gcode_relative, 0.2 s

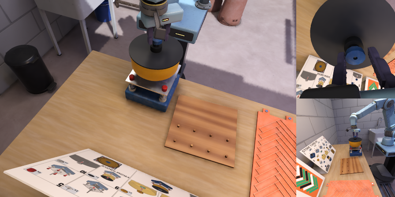R 580 123 248, 0 0 -100, -68 74 0, 37. Base. Camera 1016 275 605, -55 -19 -82, -37 93 3

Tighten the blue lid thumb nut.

G91 G1 X1.2 Y-1.4 Z16.8
